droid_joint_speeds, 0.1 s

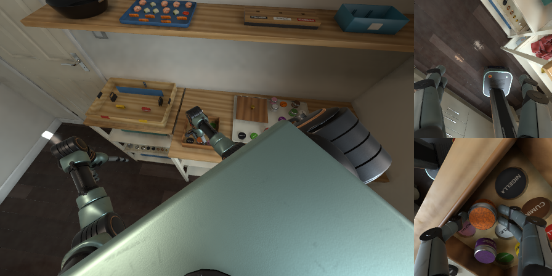R joints 16 0 69 -1 -91 -3, 471 -242 899, -12 -1 -99, 99 5 -12, 53, tips 0 -36 146, 12 34 146, -12 34 147. L joints 24 0 78 0 -101 90, 545 238 1009, 0 0 -100, 0 -100 0, 126, tips 0 75 145, 12 -74 147, -12 -74 147. Torso joints 944. Base. Camera 108 -38 1687, 39 -28 -88, -58 -82 0

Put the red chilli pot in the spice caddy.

[-0.07, 0.04, 0.45, 0.04, -0.37, -0.02, 0.57, 0.000, 0.000, 0.000, 0.000, 0.000, 0.000, 0.000, 0.000, 0.000, 0.00, 0.00, 0.00, 0.00, 0.00, 0.00, 0.00, 0.000, 0.000, 0.000, 0.000, 0.000, 0.000, 0.000, 0.000, 0.000, 0.000, 0.000, 0.000, 0.00]
